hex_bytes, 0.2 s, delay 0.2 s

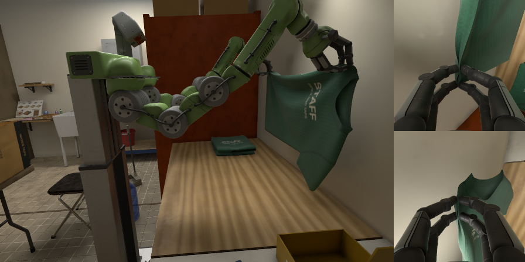R 459 -19 674, 77 64 4, -64 77 -3, 0, tips 18 -10 145, 18 6 144, -18 7 144, -18 -10 145. L 427 -18 1277, 76 65 4, -64 76 -3, 1, tips 18 9 144, 18 -8 145, -18 -9 146, -18 6 144. Base. Camera 533, -1 25 97, 100 5 0

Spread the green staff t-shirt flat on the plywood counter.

800800800800800800FFF800800800800800800800800800800800800800800800800800800FFF800800800800800800800800800800800800800800800
